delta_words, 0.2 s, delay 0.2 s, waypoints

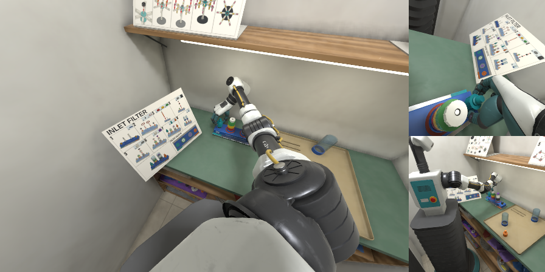R 100 590 592, -1 100 0, -95 -1 -33, 37, tips 15 21 124, 24 73 125, 7 73 125, -10 41 66, -21 39 59. Base. Head -38 50. Camera 669, 0 78 63, 100 -1 0

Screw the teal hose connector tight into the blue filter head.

R right 0 ccw 3 close 1t500500500i500500500r500500499l501499499 B500500500 E501500
